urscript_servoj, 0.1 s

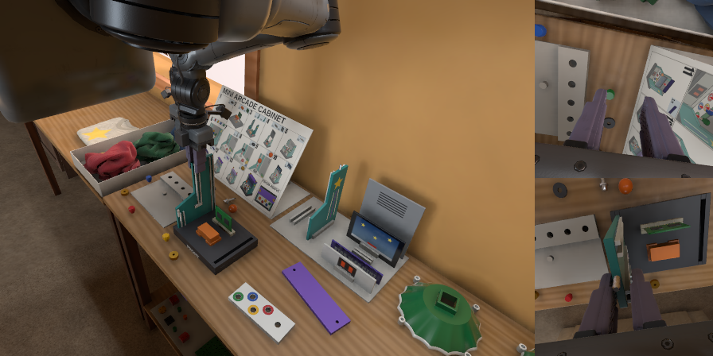R joints 78 -11 -116 94 -67 -13 15, 274 94 213, -1 0 -100, 1 -100 0, 19. L joints 51 55 -84 92 -62 -22 31, 403 333 142, 0 -1 -100, 100 0 0, 38. Torso joints 708. Base. Camera -122 -534 728, 58 55 -60, 71 -70 6
servoj([1.3679, -0.1952, -2.0245, 1.6483, -1.1742, -0.2216, 0.2603]) # right
rq_move(203) # right
servoj([0.8817, 0.9625, -1.4671, 1.6132, -1.0882, -0.3856, 0.5326]) # left
rq_move(152) # left
set_torso([0.708])
set_base([0.000, 0.000, 0.0000])

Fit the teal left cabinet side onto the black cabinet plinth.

rq_move(181) # right
